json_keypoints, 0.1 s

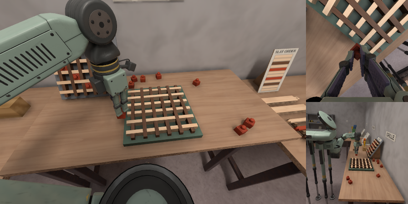R 503 72 114, -1 0 -100, -76 -65 1, 13. Base. Head -7 47. Camera 235 -10 415, 68 -8 -73, -12 -99 0
{"arm": {"points": [504.4, 72.0, 234.5, 515.8, 83.1, 114.4, 490.5, 61.6, 114.6]}, "base": [0.0, 0.0, 0.000], "head": [-0.123, 0.819]}

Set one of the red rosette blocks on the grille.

{"arm": {"points": [544.9, 31.9, 229.3, 555.2, 39.9, 109.3, 534.0, 24.1, 109.3]}, "head": [-0.125, 0.819]}
